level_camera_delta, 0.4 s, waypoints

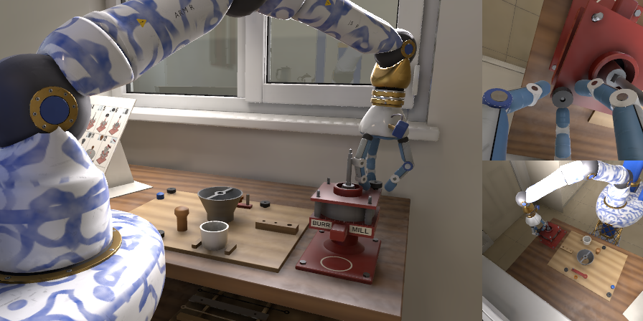R 266 218 753, -7 100 -2, -84 -4 53, 34, tips 0 -25 146, 22 12 147, -22 13 147. Camera 352, 0 23 97, 100 0 0

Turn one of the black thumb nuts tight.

R499501499505453494488t500506500i494497499m506496500
